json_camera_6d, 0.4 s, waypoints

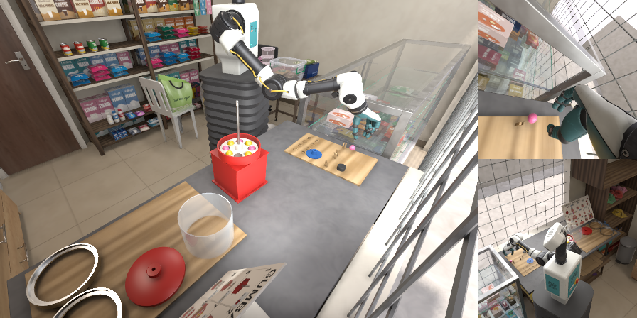R 515 -100 908, 9 86 50, 96 -21 20, 33, tips 15 23 124, 23 70 126, 7 71 125, -10 40 67, -22 39 60. Base. Camera 584, -3 -79 -61
{"arm": {"position": [0.515, -0.100, 0.908], "rotation": [-0.280, -0.462, 0.842, 0.956, -0.214, 0.200], "gripper": 0.033, "thumb": [0.015, 0.023, 0.124], "index": [0.023, 0.070, 0.126], "middle": [0.007, 0.071, 0.125], "ring": [-0.010, 0.040, 0.067], "little": [-0.022, 0.039, 0.060]}, "base": [0.000, 0.000, 0.000]}

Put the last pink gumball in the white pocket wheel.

{"arm": {"position": [0.508, -0.093, 0.935], "rotation": [-0.207, -0.659, 0.723, 0.978, -0.148, 0.145], "gripper": 0.033, "thumb": [0.015, 0.023, 0.124], "index": [0.023, 0.070, 0.126], "middle": [0.007, 0.071, 0.125], "ring": [-0.010, 0.040, 0.067], "little": [-0.021, 0.039, 0.060]}, "base": [0.000, 0.000, 0.000]}
